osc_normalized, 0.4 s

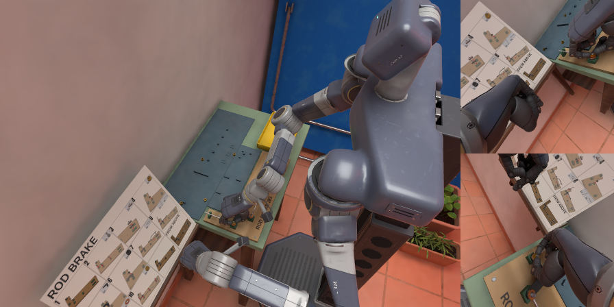R 336 157 26, 1 0 -100, 85 53 1, 0, tips 17 35 106, 19 55 108, 7 45 63, -10 42 56, -22 42 51. L 362 338 66, -1 0 -100, -90 43 1, 0, tips 21 -44 80, 18 -47 124, 6 -44 74, -10 -40 66, -22 -39 60. Base. Camera 138 635 1005, 26 -59 -76, -92 -39 0

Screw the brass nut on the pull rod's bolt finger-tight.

[-0.007, -0.008, 0.003, -0.002, 0.009, -0.454, 1.00, 0.000, 0.000, 0.000, 0.000, 0.000, 0.000, 0.000, 0.000, 0.000, 0.000, 0.000, 0.000, 0.000, 0.000, 0.000, 0.000, 0.000, 0.000, 0.000, 0.000, 0.000, 1.00, 0.000, 0.000, 0.000, 0.000, 0.000, 0.000, 0.000, 0.000, 0.000, 0.000, 0.000, 0.000, 0.000, 0.000, 0.000, 0.000, 0.000, 0.000]
